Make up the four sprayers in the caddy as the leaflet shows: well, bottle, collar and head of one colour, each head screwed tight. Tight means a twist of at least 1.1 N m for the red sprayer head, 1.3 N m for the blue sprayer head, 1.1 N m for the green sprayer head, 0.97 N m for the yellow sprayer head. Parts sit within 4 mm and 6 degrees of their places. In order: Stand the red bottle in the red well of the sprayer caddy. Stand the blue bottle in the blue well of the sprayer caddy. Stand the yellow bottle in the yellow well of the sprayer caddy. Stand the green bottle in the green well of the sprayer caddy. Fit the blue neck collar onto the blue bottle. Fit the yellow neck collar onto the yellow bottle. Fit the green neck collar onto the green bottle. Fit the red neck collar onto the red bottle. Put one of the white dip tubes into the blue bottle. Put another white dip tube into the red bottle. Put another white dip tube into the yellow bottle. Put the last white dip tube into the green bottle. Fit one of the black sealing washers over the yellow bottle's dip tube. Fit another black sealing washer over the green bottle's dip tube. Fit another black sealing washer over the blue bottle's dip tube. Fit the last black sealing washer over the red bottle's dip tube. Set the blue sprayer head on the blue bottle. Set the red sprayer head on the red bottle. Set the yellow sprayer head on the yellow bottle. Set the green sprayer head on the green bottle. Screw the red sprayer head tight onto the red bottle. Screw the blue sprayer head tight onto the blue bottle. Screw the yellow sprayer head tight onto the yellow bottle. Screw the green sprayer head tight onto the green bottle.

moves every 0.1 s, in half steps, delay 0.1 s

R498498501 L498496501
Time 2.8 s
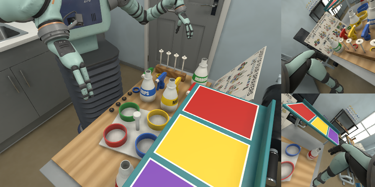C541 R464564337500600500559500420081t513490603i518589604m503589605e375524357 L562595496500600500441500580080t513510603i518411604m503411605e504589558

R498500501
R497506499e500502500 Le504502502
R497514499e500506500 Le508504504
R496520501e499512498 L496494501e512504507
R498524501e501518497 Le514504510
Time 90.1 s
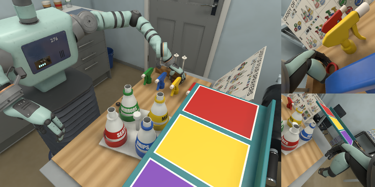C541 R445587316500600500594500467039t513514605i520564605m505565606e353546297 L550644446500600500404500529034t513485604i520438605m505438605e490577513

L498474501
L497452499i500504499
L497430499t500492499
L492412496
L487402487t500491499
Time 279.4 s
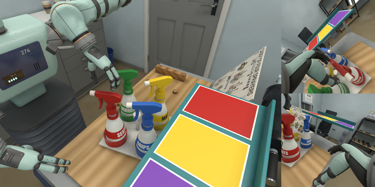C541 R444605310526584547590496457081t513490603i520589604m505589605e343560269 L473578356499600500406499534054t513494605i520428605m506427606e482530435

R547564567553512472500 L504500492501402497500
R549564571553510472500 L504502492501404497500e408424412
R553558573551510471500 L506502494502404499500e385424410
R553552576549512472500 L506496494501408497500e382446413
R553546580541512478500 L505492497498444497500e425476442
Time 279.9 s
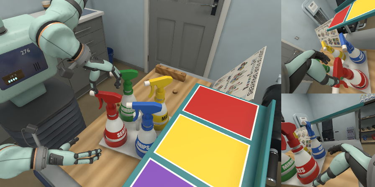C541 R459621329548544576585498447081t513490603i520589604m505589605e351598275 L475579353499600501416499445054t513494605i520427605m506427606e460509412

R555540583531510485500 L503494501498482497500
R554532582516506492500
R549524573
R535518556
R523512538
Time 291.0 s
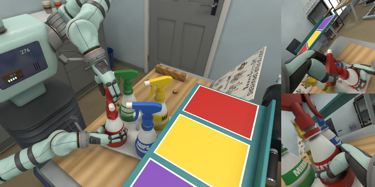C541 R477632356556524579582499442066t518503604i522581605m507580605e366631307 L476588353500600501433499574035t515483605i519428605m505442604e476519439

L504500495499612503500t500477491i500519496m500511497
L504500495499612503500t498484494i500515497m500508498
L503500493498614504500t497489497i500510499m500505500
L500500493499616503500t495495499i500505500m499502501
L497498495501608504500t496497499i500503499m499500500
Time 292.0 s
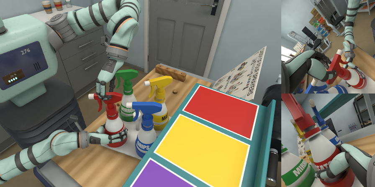C541 R477632356556525579582499442066t518503604i522581605m507580605e366632307 L477583352501600501532499595019t517475603i519438604m506450603e486539446

L498488501498384501500t498510501i500491500m500487502
L498498501500384500500t497516501i500487500m500481502
L498498501502384499500t497518501i501487500m500480502
L498496501502384499500i501492500m500486501
L498496501503384498500i500498500e418424398
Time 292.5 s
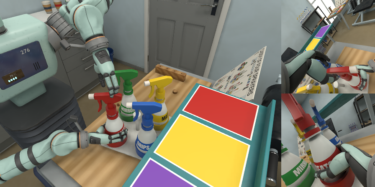C541 R477632356556524579582499443066t518503604i522581605m507580605e366631307 L476580353498600500430499571047t514489604i520424605m506433605e473516441

L498498501503382498500t499503500i500502500
L498498501502382496500i500504500
L498496501503384498500
L497498499504390499500
L496512498503428498500
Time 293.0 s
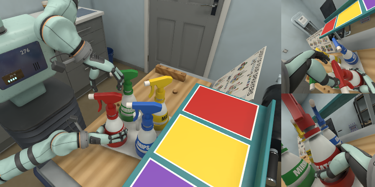C541 R477632356556524579582499443066t518503604i522581605m507580605e366631307 L476579353499600499405499469058t513496604i520425605m506426605e450501413

L497530499
L499538503503496501500
L502536503501506502500t500497500i500503500m500502500
L502522503500544500500t500491500i500509500m500508500
L502506503500590500500t500487500i500513500m500512500
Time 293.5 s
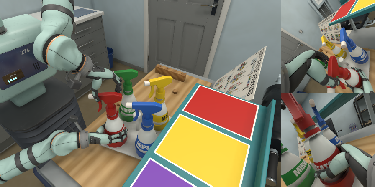C541 R477632356556524579582499443066t518503604i522581605m507580605e366631307 L475587353500600500419500442057t513496604i520426605m506426605e446505403

L502500503498612501500t500487500i500501500m500512500
L504500502498616501500t499494500i500504500m500501500e592526602
L504500499498616501500t500483497i499511499m499504498
L504500499498616501500t501470492i499520498m499510496
L504500499500616500500t502468490i499521497m499514496
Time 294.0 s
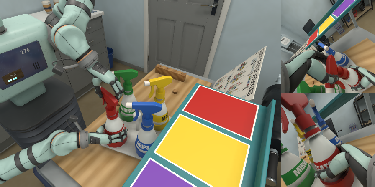C541 R477632356556524579582499443066t518503604i522581605m507580605e366631307 L476588353500600500407500537041t514486605i519430605m506436605e466509427

L504500499500616500500t501473490i499521496m500513497
L503500498498614501500t499480492i500520495m500508498e551582567
L505500497498610501500t498486496i500516497m500503500e553604544
L507500496499612503500t496493498i500511498m500499501
L505500497501616504500t496497499i500508499m500496502
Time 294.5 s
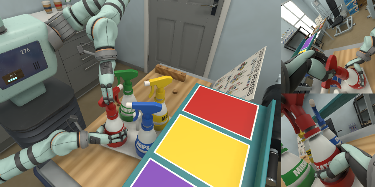C541 R477632356556525579582499442066t518503604i522581605m507580605e366631307 L476588353501600501489499599016t516473603i520439605m505450601e483531447

L501502494499616503500t496500500i500506499m500495502
L498502494499614503500t496502500i500505499m500495502
L498500497501578504500t496502500i500504499m500496501
L499500498499532503500i500503500
L500500500499508503500t496501501m500498501
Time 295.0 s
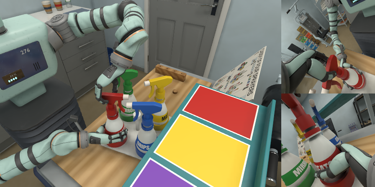C541 R477632356556524579582499442066t518503604i522581605m507580605e366632307 L476588352501600500576500565023t516477604i520439605m505444604e489548437

Lt497501501i500502500
Lt497501501m500499501
L501500497501498502500i500502500
L502490499502460499500t499500500i500501500
L502478503502412499500t500499499i500499500e487450557
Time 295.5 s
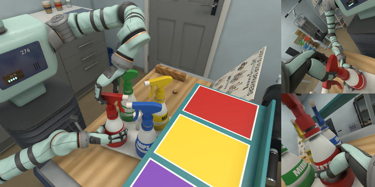C541 R477632356556524579582499442066t518503604i522581605m507580605e366632307 L476589352500600500578501563026t515480605i520439606m505442605e489549436

L502462506500390500500t501500499i500497500m500499499e476424562
L499452506498386501500t500505500i500495500m500495500e465412545
L498464504498386501500t499511500i500490500m500489500
L498484501500386500500t498516501i500487500m500485501
L498494501500384500500t498513500i500491500m500488500
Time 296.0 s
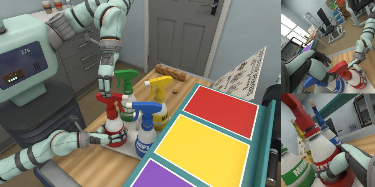C541 R477632356556524579582499443066t518503604i522581605m507580605e366632307 L476580353499600501491499600034t515483604i520435606m505438605e482529448

L498496501499384498500
L498496501501384497500
L498498501503382498500e423424398
L498498501503382498500
L498496501502384496500
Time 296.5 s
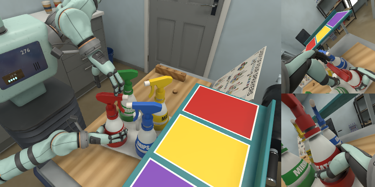C541 R477632356556524579582499443066t518503604i522581605m507580605e366631307 L476580353498600500407498536057t513496604i520426606m505426605e466508431

L497496502503384498500
L496498501503386498500
L496510498502424499500
L497526499502472499500
R501512502501500502500 L501536504
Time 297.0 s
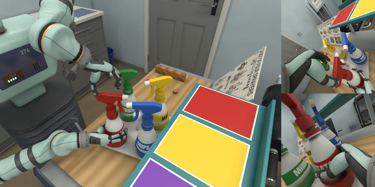C541 R477632356556524579582499443066t518503604i522581605m507580605e366631307 L475581353500600499418499442057t513496604i520426606m505426605e446503405

L502536503500502500500t500497500m500502500
L501524502500540500500t500491500i500506500m500507500
L504510502500586500500t500487500i500510500m500512500
L505502504500610500500t500488500i500510500m500512500
L504500502499616503500t500491499i500503499m500503499
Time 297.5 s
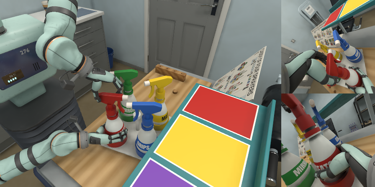C541 R477632356556524579582499443066t518502604i522581605m507580605e366631307 L475589353500600500405500469047t513490605i520429606m505431605e452505409

L503500501499616503500t500480496i500509499m500505498
L504500499498616501500t501470491i499515498m500509496
L504500499498616501500i499517498
L506500501498616501500t500475491i499522496m500513497
L506498498498614501500t499481493i499521495e552582571
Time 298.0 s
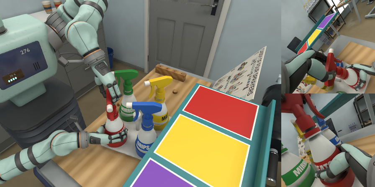C541 R477632356556524579582499443066t518503604i522581605m507580605e366631307 L476589353500600501430499572022t516473602i519434605m505444602e474516437

R498512501 L505498497498612501500t498484495i500517496e554604548
L504500495498612501500t497489497i500511498m500501501
L504500495499614503500t497494499i500507499m500498502
L501500494499616503500t496497500i500505500m500496502
L498500494499616503500t496500500i500504499m500495501
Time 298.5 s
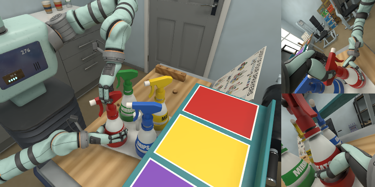C541 R477632356556524579582499442066t518503604i522581605m507580605e366632307 L476589353501600501530499595018t515474603i520438605m505449603e486540446

L498500494499582506500t496501500i501503500m500495501
L499500496501534504500t496501500i501502500
L499500498501508502500t496501500m500497501
Lt496501500
L500500500t497501500i500501500
